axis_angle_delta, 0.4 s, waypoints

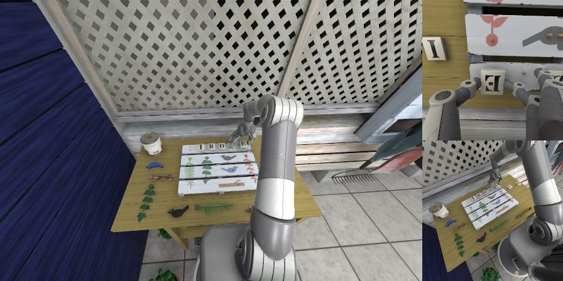R 702 -118 84, -1 -1 -100, 2 100 -1, 45, tips 0 -35 176, 30 95 176, 0 33 178, -30 100 175. Base. Camera 21 152 810, 70 -4 -71, -6 -100 0

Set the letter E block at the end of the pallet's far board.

position: 0.1 0.1 -1.7; rotation: 0.44 -0.26 0.86 1.3; gripper: 3.0; thumb: 0.0 0.9 -0.2; index: 0.0 0.0 0.0; middle: 0.0 -1.5 -0.4; ring: 0.0 0.0 0.0
